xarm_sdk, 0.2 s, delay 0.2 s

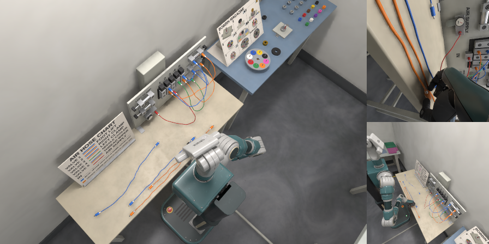R 227 -236 2, -1 -64 -77, 100 -3 2, 8, tips 17 31 107, 18 64 107, 6 44 74, -10 40 66, -21 39 60. Base. Camera -30 269 1702, 23 -31 -92, -73 -68 4
arm.set_servo_cartesian([226.6, -236.1, 1.7, 178.6, 39.7, 87.1])
arm.set_gripper_position(70)
arm.move_thumb(17.2, 30.9, 106.7)
arm.move_index(17.7, 63.9, 107.2)
arm.move_middle(6.2, 43.7, 74.1)
arm.move_ring(-9.7, 39.6, 65.7)
arm.move_little(-21.0, 38.6, 59.8)
base.move(0.0, 0.0, 0.0)

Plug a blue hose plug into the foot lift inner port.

arm.set_servo_cartesian([225.3, -237.2, -0.8, 179.4, 39.7, 87.8])
arm.set_gripper_position(15)
arm.move_thumb(17.2, 34.8, 106.7)
arm.move_index(17.7, 60.5, 107.6)
arm.move_middle(6.1, 43.1, 73.7)
arm.move_ring(-9.7, 39.7, 65.6)
arm.move_little(-20.8, 38.6, 59.9)
base.move(0.1, 0.1, 0.0)
